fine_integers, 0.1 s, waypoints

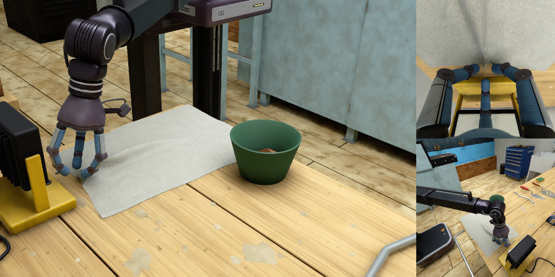R 602 -878 881, -1 -25 -97, 84 -52 13, 26, tips 0 -21 146, 18 10 146, -18 10 146. Camera 1331 -1199 1369, -64 59 -49, 67 74 1
60192,-87823,88127,25603,14015,-1918,2592,0,-2113,14622,1791,1039,14641,-1838,1028,14612

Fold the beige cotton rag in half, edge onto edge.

60194,-87824,87273,25601,14014,-1917,2576,0,-2109,14626,1785,1022,14645,-1908,1039,14608
